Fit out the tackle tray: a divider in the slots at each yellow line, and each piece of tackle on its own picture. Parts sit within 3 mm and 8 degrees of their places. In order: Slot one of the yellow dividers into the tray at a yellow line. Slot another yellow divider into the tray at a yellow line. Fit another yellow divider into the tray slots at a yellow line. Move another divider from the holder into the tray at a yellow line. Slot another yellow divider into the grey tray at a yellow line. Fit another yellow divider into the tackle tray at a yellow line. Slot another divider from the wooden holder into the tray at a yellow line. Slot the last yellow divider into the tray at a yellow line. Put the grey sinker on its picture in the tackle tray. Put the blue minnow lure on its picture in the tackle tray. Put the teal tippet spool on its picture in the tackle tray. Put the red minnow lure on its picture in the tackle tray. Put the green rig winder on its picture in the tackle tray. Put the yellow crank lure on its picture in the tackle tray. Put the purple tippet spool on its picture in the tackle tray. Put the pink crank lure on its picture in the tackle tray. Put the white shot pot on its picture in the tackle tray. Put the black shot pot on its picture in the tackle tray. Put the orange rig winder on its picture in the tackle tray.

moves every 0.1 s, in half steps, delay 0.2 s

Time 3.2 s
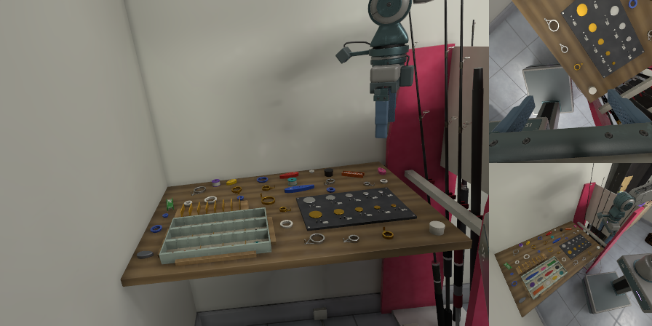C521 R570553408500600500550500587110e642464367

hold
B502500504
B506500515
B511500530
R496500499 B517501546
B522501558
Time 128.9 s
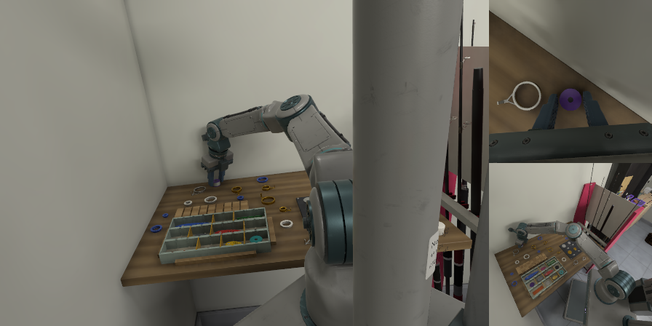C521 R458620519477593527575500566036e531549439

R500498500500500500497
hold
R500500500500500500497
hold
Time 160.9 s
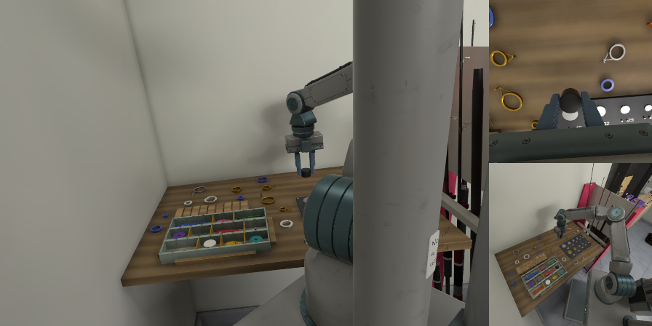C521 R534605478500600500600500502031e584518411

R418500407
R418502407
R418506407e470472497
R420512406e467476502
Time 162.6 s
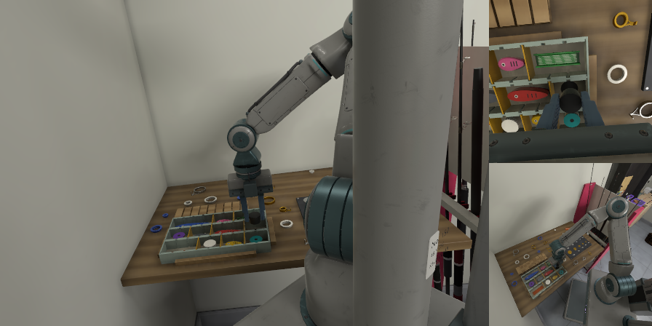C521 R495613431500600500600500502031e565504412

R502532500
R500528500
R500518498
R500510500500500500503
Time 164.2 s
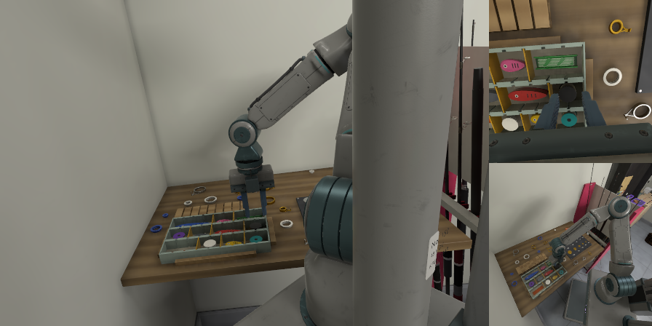C521 R497608434500600500600500505034e567503409

R574496599500474500500e551548509
R574502601500474500500
R576502601500474500500
R576502601500476500500
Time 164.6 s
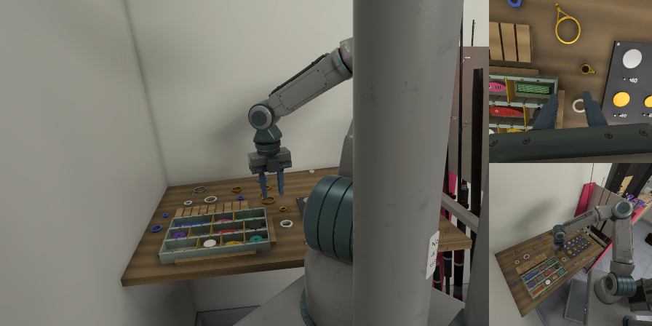C521 R513605455500600500597500524037e581512410

R576502599502476499500
R576500599502474499500
R579500596500472498500
R584502593500470500500
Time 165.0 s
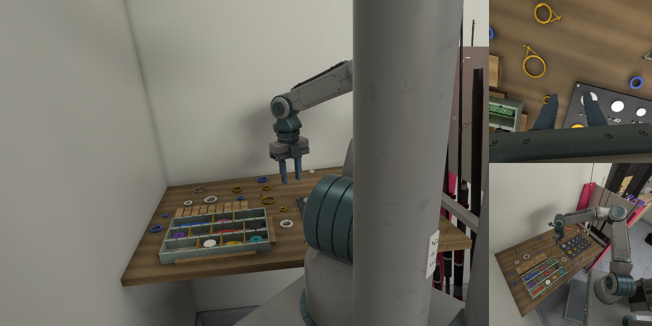C521 R529605476500600500591500541037e585522413

R589502588502470500500
R594504579502468500500
R600508570502466499500
R608514556500464498500
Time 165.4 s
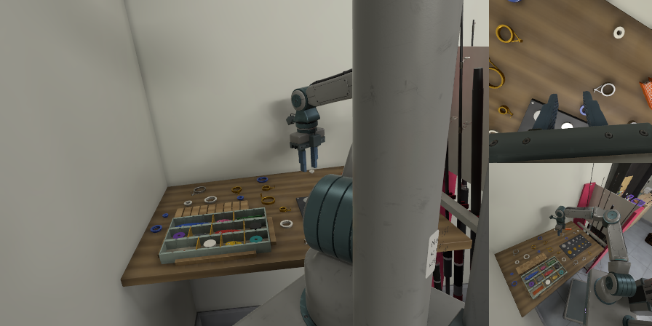C521 R547605496499600500581501559037e586533418

R614518539500462498500
R608520521502464500500
R595518509502468500500e516518492
R568514500502476499500e512504495
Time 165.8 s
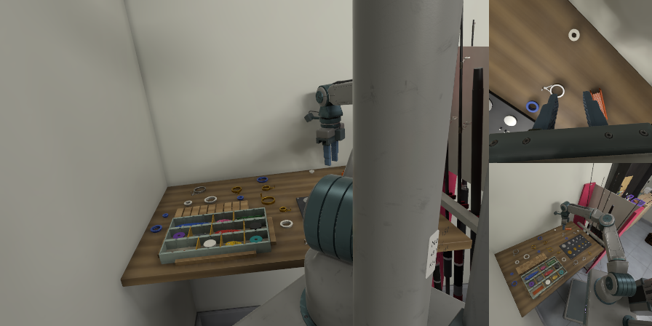C521 R567608506500600499565501576037e586540420

R541510500500486498500
R519506499500494498500
R506502500
hold
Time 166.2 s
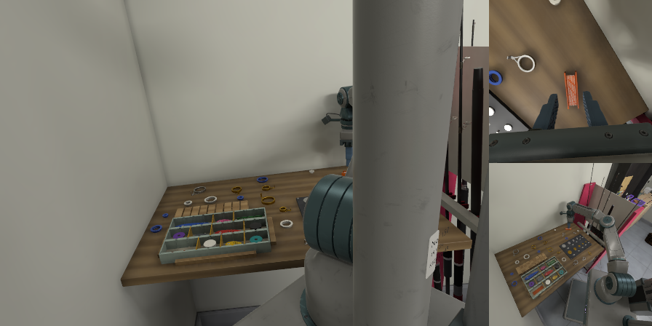C521 R583611507500600500550500587037e589543419

R500498500500500500500
R500500500
R498502500
R498512500500502500500
R498526500500504500497
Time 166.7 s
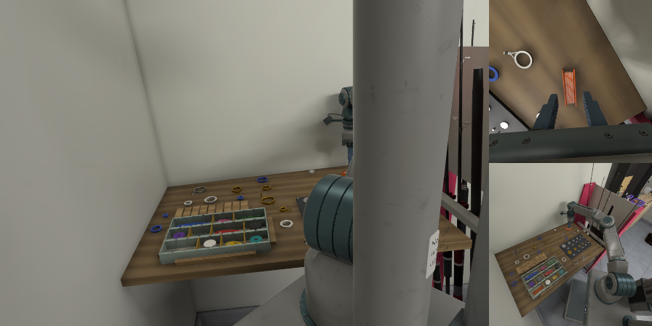C521 R583611507500600500550500587037e589543419

R500538500
R500542500500500500497
R500532500
R498520500e498502501
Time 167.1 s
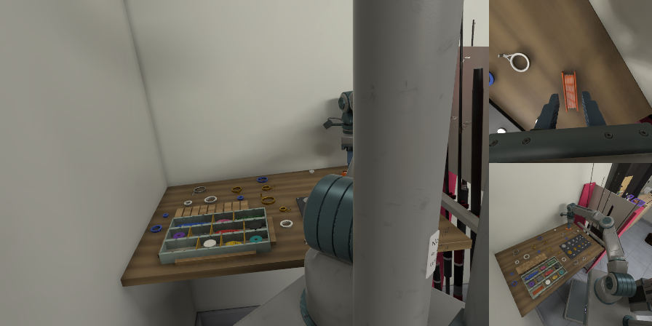C521 R583616507500600500551500586034e590545419

hold
R500502500
hold
R500500500500500500497
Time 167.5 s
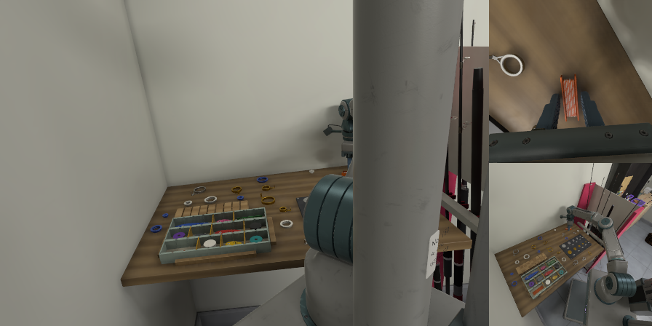C521 R583621507500600500551500586031e589547420

R500500500500500500496
R500500500500500500497
hold
R500500500500500500497
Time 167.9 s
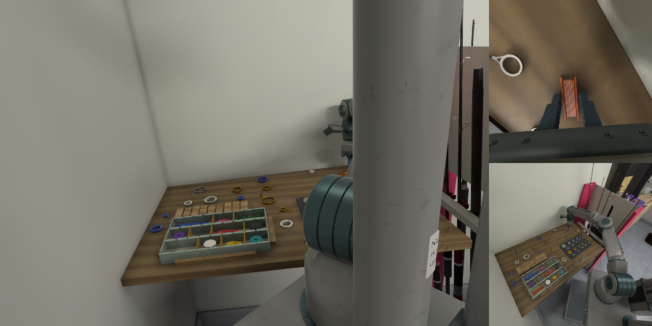C521 R583621507500600500551500586025e589547420

hold
R498500500500500500497
hold
hold
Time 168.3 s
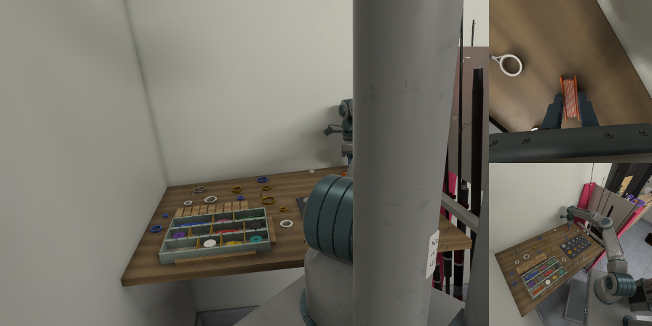C521 R583621507500600500551500586022e589547420

hold
R500488500
R500474500
R500458500
R498452500
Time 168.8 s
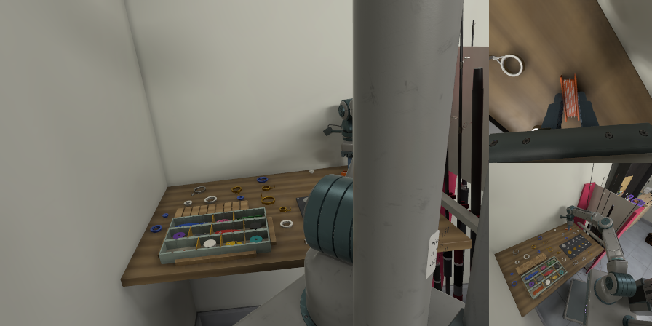C521 R583620507500600500551500586021e589546420

R484450498
R466454498500496500500
R431464495500492500500
R403476490500488500500
